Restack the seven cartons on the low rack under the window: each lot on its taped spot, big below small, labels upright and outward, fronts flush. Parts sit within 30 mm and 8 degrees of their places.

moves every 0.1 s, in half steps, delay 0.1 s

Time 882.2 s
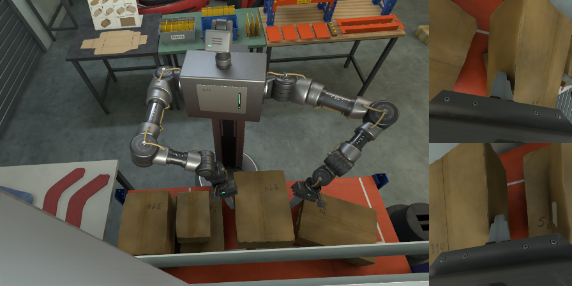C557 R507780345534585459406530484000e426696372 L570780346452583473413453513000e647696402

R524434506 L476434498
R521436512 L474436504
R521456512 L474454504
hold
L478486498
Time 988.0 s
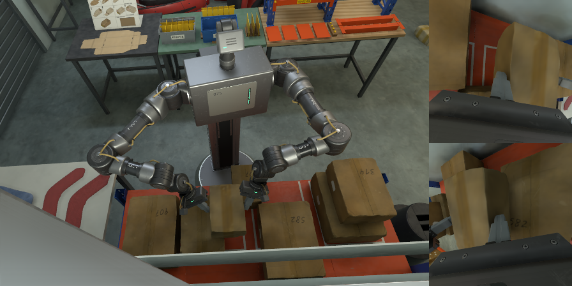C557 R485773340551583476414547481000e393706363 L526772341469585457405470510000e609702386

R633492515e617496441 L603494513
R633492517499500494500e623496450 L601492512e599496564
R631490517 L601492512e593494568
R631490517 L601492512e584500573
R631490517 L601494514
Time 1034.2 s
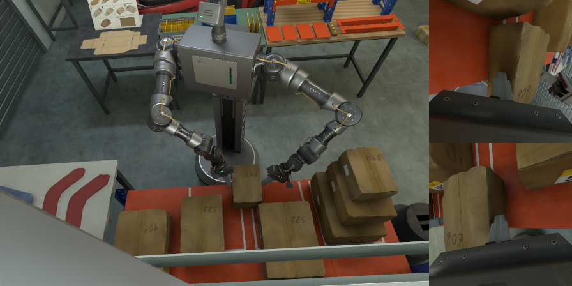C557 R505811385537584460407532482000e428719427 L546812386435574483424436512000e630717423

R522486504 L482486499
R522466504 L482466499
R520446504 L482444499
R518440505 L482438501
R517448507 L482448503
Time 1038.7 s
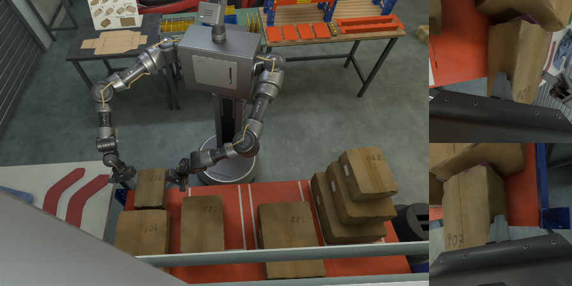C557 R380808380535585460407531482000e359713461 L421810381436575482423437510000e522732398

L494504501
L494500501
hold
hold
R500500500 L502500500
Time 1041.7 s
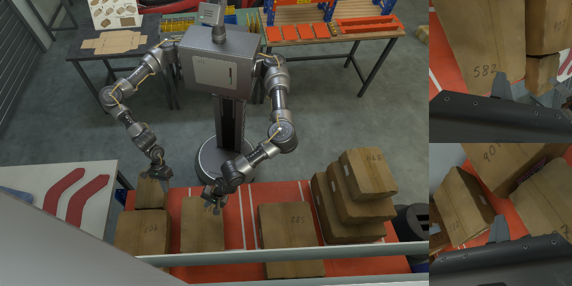C557 R427789368513584447410532529000e376705442 L476787350456590494414460533000e557701386

R506498499 L506498499 B500500552
L510500497 B500500553
B500500543
L498500502 B500500523
R492500503 B505500512
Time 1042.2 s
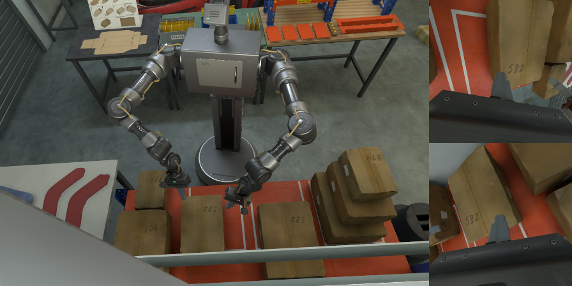C557 R453789358521584450406532514000e390705423 L505787348457589487410460519000e577701397

L488498503 B516500517
B530501535
R507506491 L507506491 B543502552
L515510487 B552503562
R511504493 B557503567
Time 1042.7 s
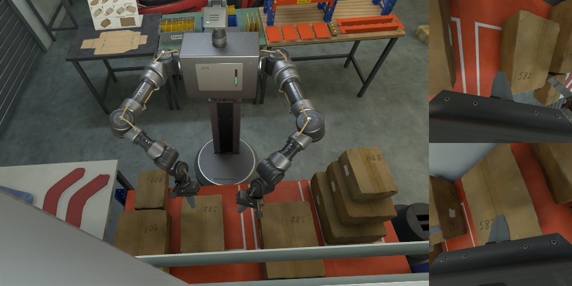C557 R465789345526583452406533505000e397705403 L517786340460590482409461510000e586701394

L502500500500498500500 B557503567
B551503561
B542502551
B530501536
R498496504 L498496506 B516500519
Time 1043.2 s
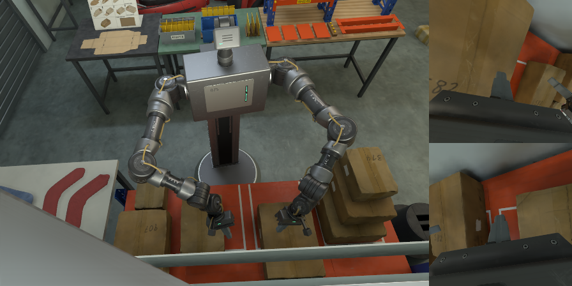C557 R505790313536584459407532484000e425705356 L558787320464590474409461488000e611701389

L494496503500502500500
R489494507 L488494505
hold
hold
L506504497
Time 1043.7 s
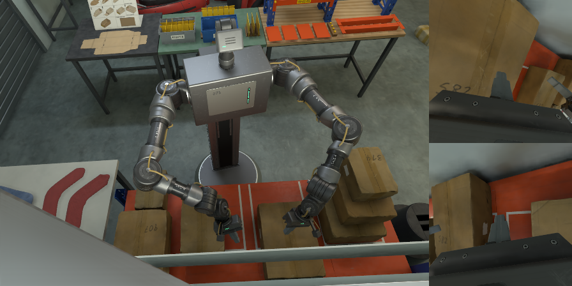C557 R510789311537584460407532481000e429705350 L562786319465590473409460487000e614701389

R504504496
hold
hold
hold
hold
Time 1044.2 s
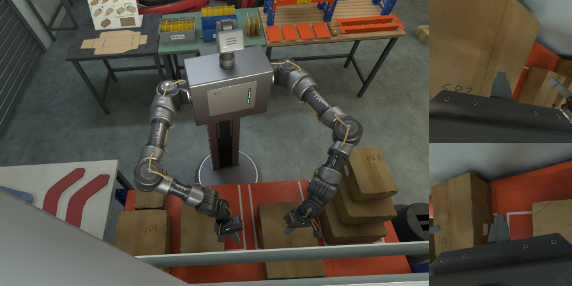C557 R511789310537584460407532481000e430705350 L563786318465590473409460486000e614701389

R512502501 L518502499502502498500
R522500504 L540502499502504496500
R537500509 L568500500503508492500
R549500512 L590500501505510488500
R561500515 L608500501507512487500
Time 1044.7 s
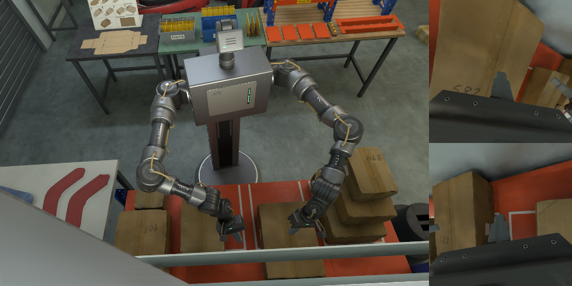C557 R515789311537584460407532481000e433705350 L570787318467591475408463488000e616700390

R565500513 L618502500507514487500
R563500513 L615502497505514486500
R557500511 L606502499505512486500
R543500510 L578500500505508488500
R531500509 L554498500505506492500
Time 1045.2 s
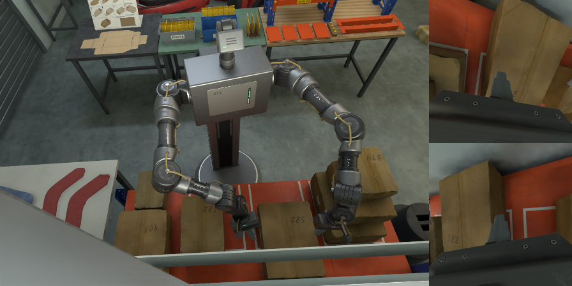C557 R530790314537584460407532481000e447707350 L597787318475595483404474497000e616698390

L526500500
L510500499
R500500500 L500500500500500498500
hold
hold
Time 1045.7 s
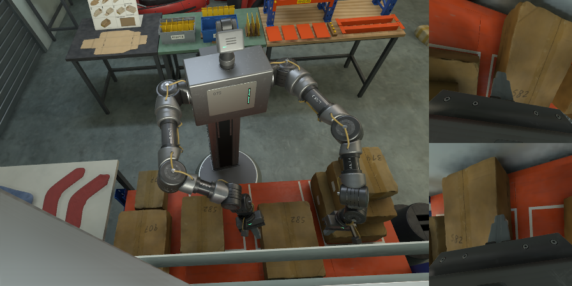C557 R534790315537584460407532481000e451708350 L605787318478597486403478499000e613698388

hold
R500516500 L498518500
R500534500 L498536500
R500554500e508532505 L496556500
R500560498e512532505 L496560498
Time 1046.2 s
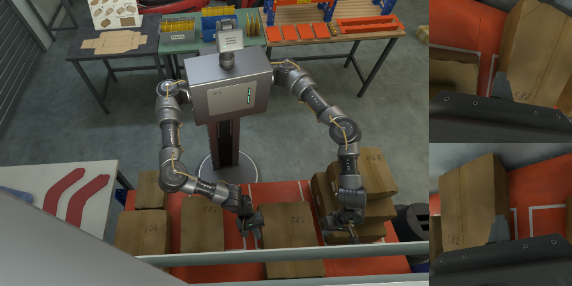C557 R534794315537584460407532481000e451710350 L604791318478597486403478499000e613700388

R506558500e513538507 L490560499
R512546501e517534507 L484548501498500500500
R518524501 L480524498
R520510504 L480510500
R518500503502500500500 L480500496
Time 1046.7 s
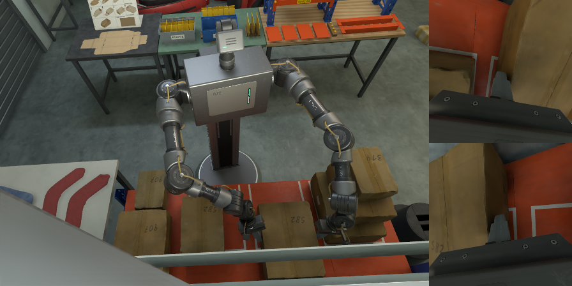C557 R537805315537584460407532481000e456718352 L601803317478596485402478499000e609709387

R522500504 L478500496
R526498504 L474498496
R530492504500498496500 L470492496
R532472505 L470472496
R534450505 L470450496
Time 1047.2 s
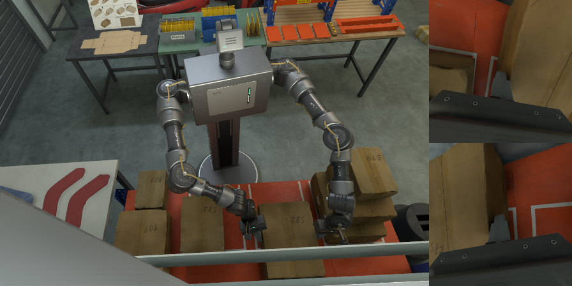C557 R537805315534585460406529482000e458717352 L601802317481597485402481498000e609709387

R534432507 L472434496
R529430512 L470436500
R527448514 L466454501
L466472499
R527482508 L468488497
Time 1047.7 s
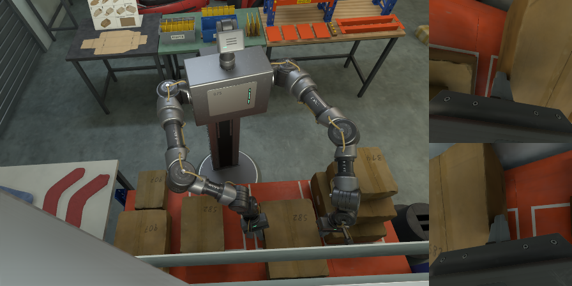C557 R537796315533586460406528483000e458711351 L601793318483597486402482498000e611701387

hold
hold
hold
hold
hold
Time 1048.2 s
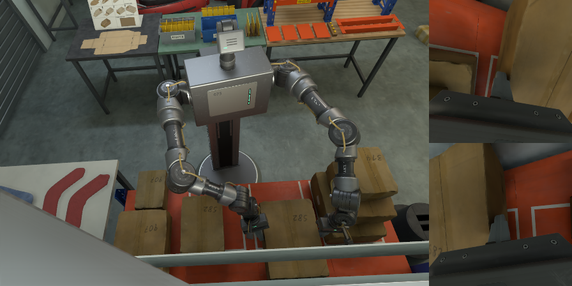C557 R537796314533586461406528483000e458711351 L601793317482597486402482498000e611701387

hold
R529482518 L469490507
R525482532 L468490519
R524482554 L466490541
R522484572 L465488559
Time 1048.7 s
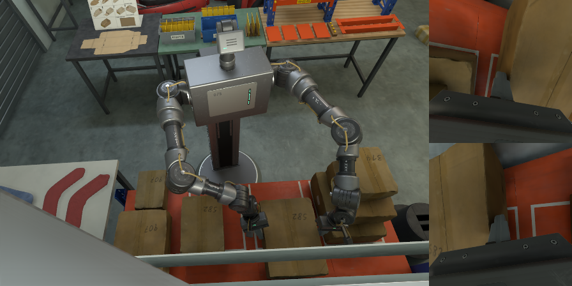C557 R537796317533586461406528483000e458711351 L601794319482597486402482498000e613700388

R521488590e494500500 L465492579e572482550
R520490600 L464492591e574484556
R517490612 L466496602e573486560
R517492612 L465496604
R516494602 L466498594
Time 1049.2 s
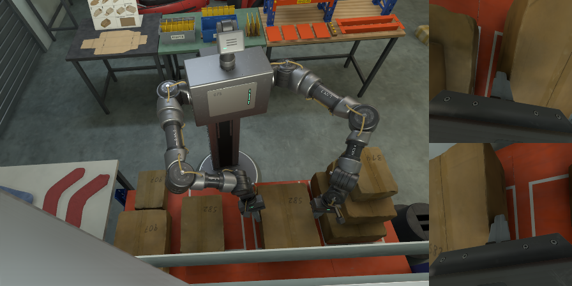C557 R536798338533586460406528482000e457712351 L600795340483597485402482498000e630697400

R515502586 L467504580
R515512557 L474514550499502510500
R513522533 L480526528
R511522515 L483526509
R507514507 L484516503
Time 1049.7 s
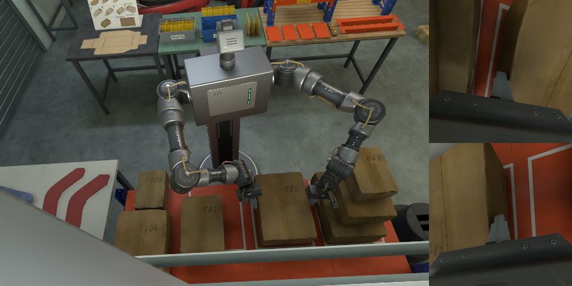C557 R535804352534585461406529482000e460718353 L599801355482597485402481498000e640699409

R508502505 L484502501
L484500501
R508500505
hold
hold
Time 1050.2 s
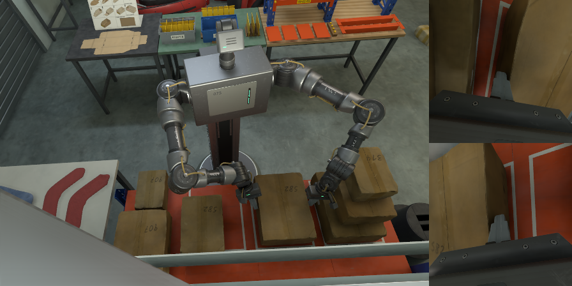C557 R535805352536584460407531481000e458720353 L599802355480597485402480498000e640701410

R504500504 L490500501
R500498502 L496500502
R492492501 L504494502
R484484501 L512486503
R480462498e485464491 L508462501
R482444499 L496444500
